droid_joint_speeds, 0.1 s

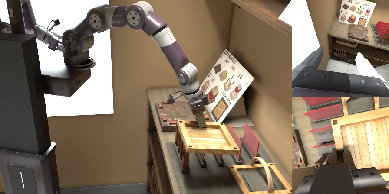R joints 102 50 18 75 24 24 -53, -14 -722 1049, 11 -30 -95, -94 -34 0, 21. L joints -14 -12 63 119 124 51 10, 334 -29 1170, 37 -75 -54, -90 -44 -1, 94. Torso joints 898. Base. Camera -1215 -792 1762, 87 21 -45, 24 -97 0

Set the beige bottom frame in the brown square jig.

[-0.49, -0.26, 0.13, 0.41, -0.15, -0.30, 0.56, 1.00, 0.00, 0.01, 0.00, -0.01, 0.00, 0.00, 0.00, 0.00, 0.000, 0.000, 0.000, 0.00]
